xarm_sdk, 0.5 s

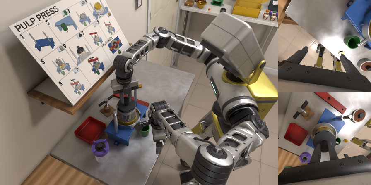R 496 -21 215, -1 0 -100, -95 -31 0, 23. L 360 141 122, 0 0 -100, 4 -100 0, 107. Base. Camera 439 612 894, -1 -71 -71, -100 2 -1
right.set_servo_cartesian([495.7, -21.3, 214.8, 179.7, 0.2, -72.2])
right.set_gripper_position(177)
left.set_servo_cartesian([360.0, 140.6, 122.4, 179.8, -0.1, 2.5])
left.set_gripper_position(823)
base.move(0.0, 0.0, 0.0)

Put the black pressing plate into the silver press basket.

right.set_servo_cartesian([498.5, -21.4, 211.1, 179.8, 0.1, -72.2])
right.set_gripper_position(131)
left.set_servo_cartesian([360.0, 140.7, 122.4, 179.8, -0.1, 2.5])
base.move(-0.2, 0.1, 0.0)
